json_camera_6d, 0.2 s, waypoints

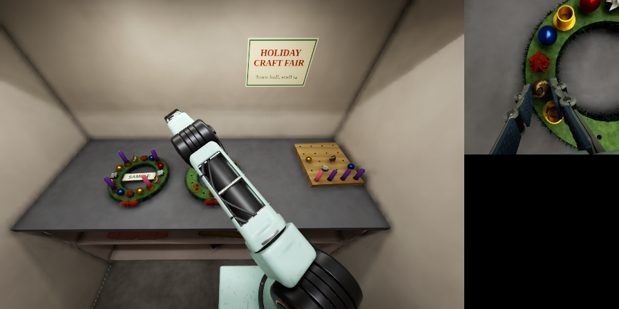R -145 12 920, 32 56 77, 39 66 -64, 28. Base. Camera 726, 0 -70 -72
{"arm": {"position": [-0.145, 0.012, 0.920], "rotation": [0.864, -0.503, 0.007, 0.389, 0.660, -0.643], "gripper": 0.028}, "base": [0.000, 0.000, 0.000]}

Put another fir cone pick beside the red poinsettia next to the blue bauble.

{"arm": {"position": [-0.146, 0.012, 0.920], "rotation": [0.867, -0.498, 0.012, 0.389, 0.662, -0.641], "gripper": 0.046}, "base": [0.000, 0.000, 0.000]}
